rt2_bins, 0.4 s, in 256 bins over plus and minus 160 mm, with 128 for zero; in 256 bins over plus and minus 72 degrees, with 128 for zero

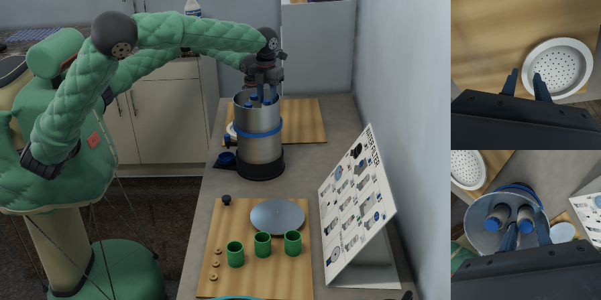R 792 -13 282, 0 -1 -100, 88 -48 1, 35. L 728 316 71, 0 0 -100, -42 -91 0, 32. Base. Camera 832 -1430 984, -12 84 -53, 99 9 -8

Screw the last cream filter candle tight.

0 129 127 131 128 128 216 174 128 128 128 128 128 128 181 128 128 128
